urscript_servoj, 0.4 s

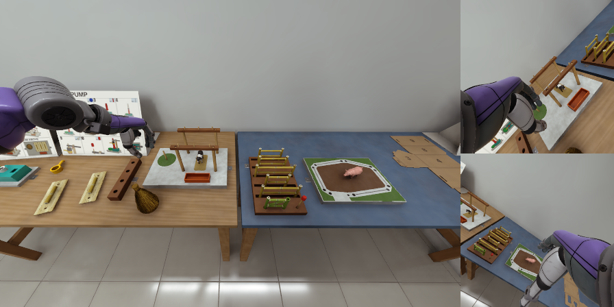R joints -4 83 91 121 102 -115 27, 273 -400 471, 0 0 -100, 100 0 0, 96, tips 15 -12 123, 21 106 124, 4 106 125, -13 107 122. L joints 130 73 -111 116 74 -51 32, 499 265 228, 0 0 -100, -95 30 0, 30, tips 15 -24 125, 23 -69 126, 7 -69 125, -10 -41 66. Torso joints 460. Base. Head 0 45. Camera 154 0 549, 71 0 -70, 0 -100 0
servoj([-0.0643, 1.4454, 1.5862, 2.1122, 1.7830, -2.0042, 0.4652]) # right
rq_move(0) # right
set_thumb([0.015, -0.012, 0.123]) # right
set_index([0.021, 0.106, 0.124]) # right
set_middle([0.004, 0.106, 0.125]) # right
set_ring([-0.013, 0.107, 0.122]) # right
servoj([2.2684, 1.2668, -1.9348, 2.0231, 1.2906, -0.8899, 0.5629]) # left
rq_move(174) # left
set_thumb([0.015, -0.024, 0.125]) # left
set_index([0.023, -0.069, 0.126]) # left
set_middle([0.007, -0.069, 0.125]) # left
set_ring([-0.010, -0.041, 0.066]) # left
set_torso([0.460])
set_base([0.000, 0.000, 0.0000])
set_head([0.0014, 0.7799])

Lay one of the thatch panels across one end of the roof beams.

servoj([2.2686, 1.2693, -1.9337, 2.0255, 1.2962, -0.8955, 0.5600]) # left
rq_move(168) # left
set_thumb([0.015, -0.020, 0.125]) # left
set_index([0.023, -0.076, 0.127]) # left
set_middle([0.006, -0.065, 0.122]) # left
